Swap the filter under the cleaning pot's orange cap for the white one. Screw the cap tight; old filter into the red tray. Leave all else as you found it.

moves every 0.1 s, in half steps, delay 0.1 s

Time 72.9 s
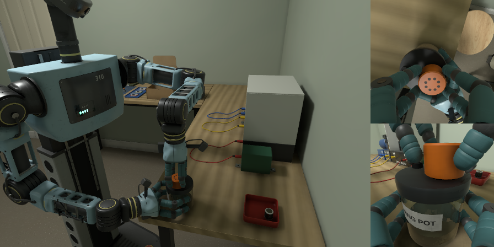C525 R491632395588513546546499411075t519455631i519547631m481547631r481455631e371618395 L491613391500600500511500401023t519520630i519480631m481480631r481520631e505559466

Ri503440478m503440478r503557478 Lt500483494i500524490m500525490r500475489
Ri503440478m503440478r503557478 Lt499469484i500544472m500544472r500456471
Ri503440478m503440478r503557478 L498500500500522500500t499464477i500550458m500550458r500450457
Ri503440478m503440478r503557478 L498498500500562500500i500548459r500452459
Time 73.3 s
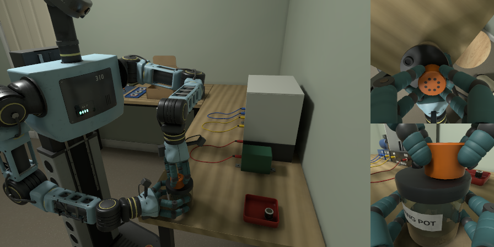C525 R491632395588513546546499411075t519455631i519547631m481547631r481455631e371618395 L491613391500600500530500405017t519516629i519483630m481483630r481516630e505560466

Ri503440478m503440478r503557478 L498498502500600498500
Ri503440478m503440478r503557478 L498498502500620498500m500547459
Ri503440478m503440478r503557478 L498498502498626500500
Ri503440478m503440478r503557478 L498500502500626500500
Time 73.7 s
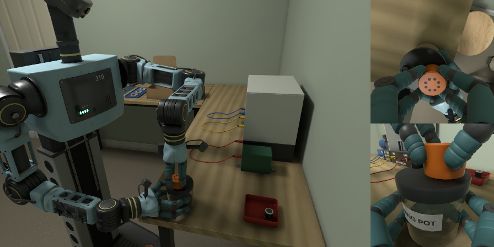C525 R491632395588513546546499411075t519455631i519547631m481547631r481455631e371618395 L491613391500600500484500401016t520516629i519483630m481484630r481516630e505559466

Ri503439478m503440478r503557478 L500500502498626500500
Ri503439478m503440478r503557478 L500500502498626500500t498469481i500546463m500545463r500455463
Ri503439478m503440478r503557478 L500500502498626500500t498473485i500541471m500540471r500460471
Ri503439478m503440478r503557478 L500500502500626500500m500541471r500459471
